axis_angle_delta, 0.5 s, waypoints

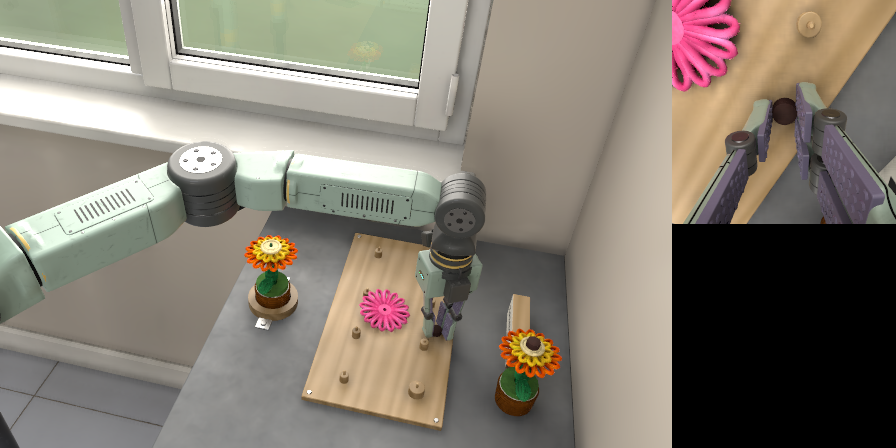R 872 173 30, 0 0 -100, 97 24 0, 17. Base. Camera 664 -531 822, 4 77 -64, 100 -2 4

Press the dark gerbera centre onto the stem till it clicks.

position: -2.7 0.7 4.3; rotation: 0.20 -0.24 -0.95 0.5; gripper: 0.9
base: 0.0 0.0 0.0
